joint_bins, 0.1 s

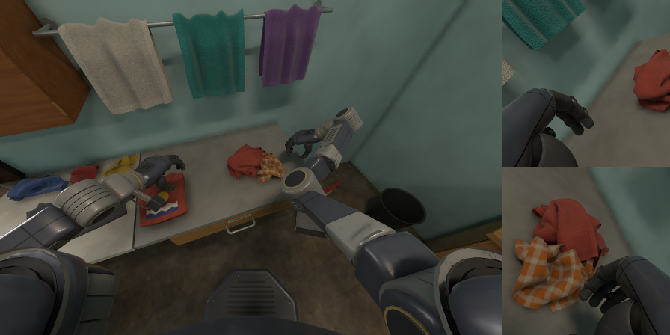R joints -13 62 61 57 -11 -102 -95, 601 -194 868, 2 5 -100, 39 92 5, 39, tips 15 21 124, 21 75 125, 4 75 125, -13 73 122, -27 75 110. L joints 98 77 -102 134 43 -40 35, 417 244 962, 33 -8 -94, -91 24 -34, 52, tips 15 -13 124, 23 -80 125, 6 -80 126, -10 -40 66, -22 -39 60. Torso joints 553. Base. Head 0 52. Camera 109 1 1407, 62 0 -79, 0 -100 0

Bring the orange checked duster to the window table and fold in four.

125 125 131 131 128 137 136 85 128 132 127 128 127 128 128 128 128 128 128 128 128 126 128 128 128 128 128 128 128 128 139 128 128 128 128 128 128 128 128 128 128 128 128 128 128 128 128 128 128 128 128 128
